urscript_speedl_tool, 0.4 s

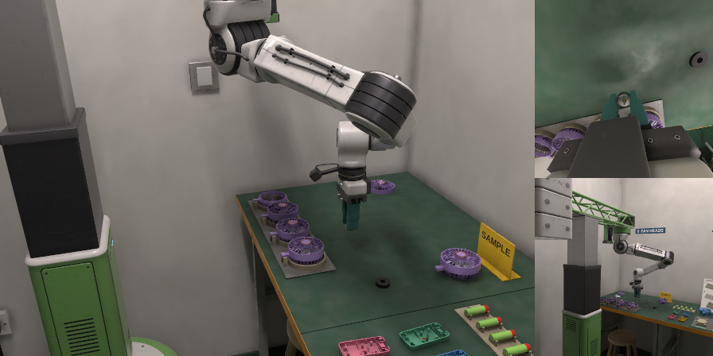R 185 592 1138, 0 100 0, 15 0 -99, 23. Base. Camera 672, -2 38 93, 100 4 0

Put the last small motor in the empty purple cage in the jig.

speedl(in_tool([-0.105, -0.208, -0.014, 0.00, 0.00, -0.06]), a=5)
rq_move(206)
set_base([0.000, 0.000, 0.000])
